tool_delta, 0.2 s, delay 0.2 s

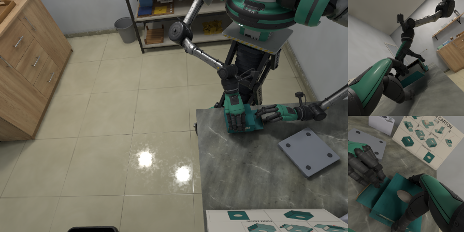R 201 776 474, 14 99 -4, 6 -5 -100, 96, tips 17 -23 117, 21 110 122, 4 105 125, -13 104 122, -29 105 102. L 307 796 480, -80 60 -3, 60 80 2, 48, tips 15 -15 124, 24 -78 125, 6 -78 125, -10 -40 66, -22 -39 60. Base. Camera 834, -10 83 54, 99 12 0

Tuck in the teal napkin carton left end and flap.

R499500503500500500500t496506502i500489504m500497500r500496501l501497501 L500494508502500500500t500500500i500500500m500500500r501500500l500500500 B500500500
